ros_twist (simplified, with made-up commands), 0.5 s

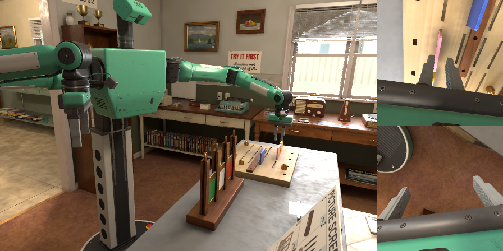R 436 -410 321, 0 0 -100, 82 -58 0, 110. L 580 535 135, 0 -1 -100, -96 -28 0, 20. Base. Camera 1106 -704 527, -66 71 -25, 73 68 1

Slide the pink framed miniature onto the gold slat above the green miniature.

right_twist: {linear: {x: 0.000, y: 0.000, z: 0.000}, angular: {x: 0.00, y: 0.00, z: 0.00}}
right_gripper: {position: 0.110}
left_twist: {linear: {x: 0.000, y: 0.024, z: -0.011}, angular: {x: 0.00, y: 0.00, z: 0.00}}
left_gripper: {position: 0.020}
cmd_vel: {linear: {x: 0.000, y: 0.000}, angular: {z: 0.000}}
